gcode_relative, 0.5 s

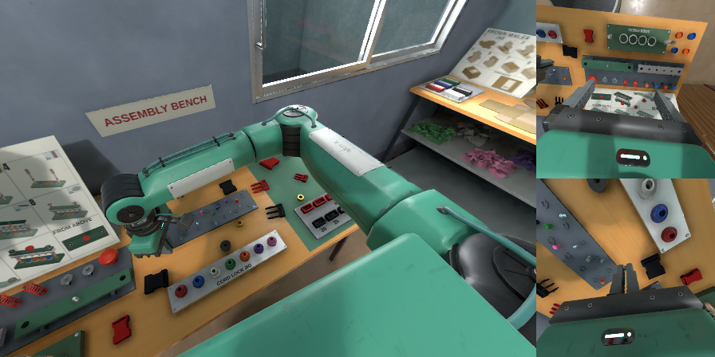R 436 108 64, 0 0 -100, -94 35 0, 5. L 386 401 286, -1 0 -100, 0 100 0, 110. Base. Camera 127 -31 570, 61 -29 -74, -42 -91 0

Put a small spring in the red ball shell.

T1 G91 G1 X-85.5 Y-1.8 Z-2.4 A-0.4 B-0.2 C1.2 S5.7
